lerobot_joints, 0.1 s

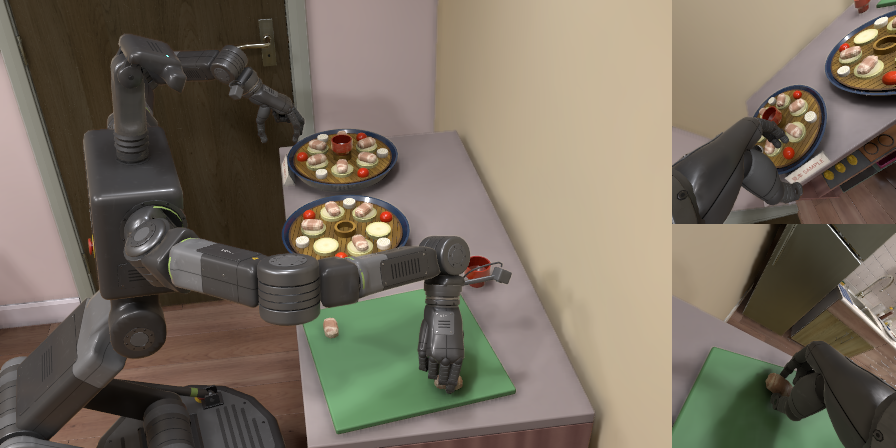R joints 123 57 -128 80 -102 101 -51, 490 -528 33, -1 0 -100, -39 -92 0, 13, tips 15 27 124, 15 67 125, 6 44 72, -10 40 64, -21 39 58. L joints 126 84 -98 132 84 -72 36, 401 295 118, -1 0 -100, -97 26 0, 62, tips 15 -8 124, 24 -85 126, 6 -86 126, -10 -40 66, -22 -39 60. Torso joints 200. Base. Camera 54 -1394 1063, 22 78 -58, 95 -31 -5
{"right_j1.pos": 123.1, "right_j2.pos": 57.1, "right_j3.pos": -128.0, "right_j4.pos": 79.5, "right_j5.pos": -101.7, "right_j6.pos": 100.9, "right_j7.pos": -50.5, "right_grip.pos": 14, "right_thumb_x.pos": 15.3, "right_thumb_y.pos": 26.9, "right_thumb_z.pos": 124.1, "right_index_x.pos": 15.2, "right_index_y.pos": 66.9, "right_index_z.pos": 125.2, "right_middle_x.pos": 6.5, "right_middle_y.pos": 43.6, "right_middle_z.pos": 71.9, "right_ring_x.pos": -10.0, "right_ring_y.pos": 40.2, "right_ring_z.pos": 64.2, "right_little_x.pos": -21.3, "right_little_y.pos": 39.1, "right_little_z.pos": 57.9, "left_j1.pos": 125.5, "left_j2.pos": 84.3, "left_j3.pos": -98.3, "left_j4.pos": 132.1, "left_j5.pos": 84.3, "left_j6.pos": -71.7, "left_j7.pos": 35.5, "left_grip.pos": 65, "left_thumb_x.pos": 15.2, "left_thumb_y.pos": -8.1, "left_thumb_z.pos": 124.4, "left_index_x.pos": 24.1, "left_index_y.pos": -85.0, "left_index_z.pos": 125.5, "left_middle_x.pos": 6.3, "left_middle_y.pos": -85.5, "left_middle_z.pos": 125.6, "left_ring_x.pos": -9.7, "left_ring_y.pos": -40.0, "left_ring_z.pos": 65.7, "left_little_x.pos": -21.6, "left_little_y.pos": -38.8, "left_little_z.pos": 59.5, "t1.pos": 199.9, "forward.pos": 0.0, "left.pos": 0.0, "turn_left.pos": 0.0}

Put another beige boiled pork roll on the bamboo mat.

{"right_j1.pos": 124.7, "right_j2.pos": 57.1, "right_j3.pos": -127.5, "right_j4.pos": 79.4, "right_j5.pos": -101.6, "right_j6.pos": 102.6, "right_j7.pos": -51.7, "right_grip.pos": 10, "right_thumb_x.pos": 15.3, "right_thumb_y.pos": 28.9, "right_thumb_z.pos": 123.7, "right_index_x.pos": 15.2, "right_index_y.pos": 64.5, "right_index_z.pos": 124.5, "right_middle_x.pos": 6.5, "right_middle_y.pos": 43.5, "right_middle_z.pos": 70.7, "right_ring_x.pos": -10.2, "right_ring_y.pos": 40.2, "right_ring_z.pos": 63.0, "right_little_x.pos": -21.1, "right_little_y.pos": 39.0, "right_little_z.pos": 57.7, "left_j1.pos": 125.5, "left_j2.pos": 84.3, "left_j3.pos": -98.3, "left_j4.pos": 132.1, "left_j5.pos": 84.3, "left_j6.pos": -71.7, "left_j7.pos": 35.5, "left_grip.pos": 65, "left_thumb_x.pos": 15.4, "left_thumb_y.pos": -7.3, "left_thumb_z.pos": 124.4, "left_index_x.pos": 24.0, "left_index_y.pos": -85.2, "left_index_z.pos": 125.5, "left_middle_x.pos": 6.3, "left_middle_y.pos": -85.7, "left_middle_z.pos": 125.6, "left_ring_x.pos": -9.7, "left_ring_y.pos": -40.1, "left_ring_z.pos": 65.8, "left_little_x.pos": -21.1, "left_little_y.pos": -39.1, "left_little_z.pos": 59.6, "t1.pos": 200.0, "forward.pos": 0.0, "left.pos": 0.0, "turn_left.pos": 0.0}
